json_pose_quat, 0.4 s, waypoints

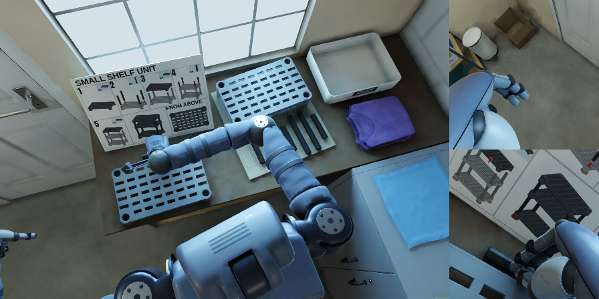R 499 153 940, 0 10 -99, 100 -2 0, 0, tips 15 47 121, 25 52 126, 5 50 125, -10 43 57, -22 42 51. L 311 539 1136, 7 -24 -97, -25 -95 21, 73, tips 15 -3 124, 24 -90 126, 6 -91 125, -10 -40 67, -21 -39 59. Base. Camera 86 25 1976, 32 -10 -94, -32 -95 0
{"right": {"position": [0.499, 0.153, 0.940], "rotation": [0.037, -0.712, -0.700, -0.037], "gripper": 0.000, "thumb": [0.015, 0.047, 0.121], "index": [0.025, 0.052, 0.126], "middle": [0.005, 0.050, 0.125], "ring": [-0.010, 0.043, 0.057], "little": [-0.022, 0.042, 0.051]}, "left": {"position": [0.311, 0.539, 1.136], "rotation": [0.114, 0.985, -0.119, 0.051], "gripper": 0.073, "thumb": [0.015, -0.003, 0.124], "index": [0.024, -0.090, 0.126], "middle": [0.006, -0.091, 0.125], "ring": [-0.010, -0.040, 0.067], "little": [-0.021, -0.039, 0.059]}, "base": [0.000, 0.000, 0.000]}

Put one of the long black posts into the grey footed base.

{"right": {"position": [0.504, 0.151, 0.933], "gripper": 0.001, "thumb": [0.017, 0.054, 0.118], "index": [0.023, 0.047, 0.123], "middle": [0.005, 0.046, 0.122], "ring": [-0.010, 0.042, 0.059], "little": [-0.021, 0.041, 0.053]}, "left": {"position": [0.310, 0.540, 1.136], "rotation": [0.114, 0.985, -0.120, 0.051]}}
